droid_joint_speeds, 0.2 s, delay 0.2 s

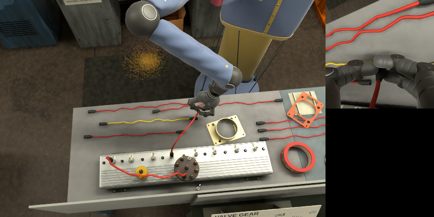R joints 104 21 -126 123 -74 -12 94, 618 -144 71, 14 -27 -95, -6 96 -28, 0, tips 0 -14 158, 15 -1 156, -15 16 162. Torso joints 761. Base. Camera 1197 -87 1350, -38 -17 -91, -35 94 -3

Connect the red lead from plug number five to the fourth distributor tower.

[0.23, -0.41, -0.04, -0.31, -0.01, 0.27, 0.69, 1.00, 0.000, 0.001, -0.005, 0.000, -0.006, -0.005, 0.000, -0.005, -0.005, -0.008, 0.000, 0.000, 0.00]
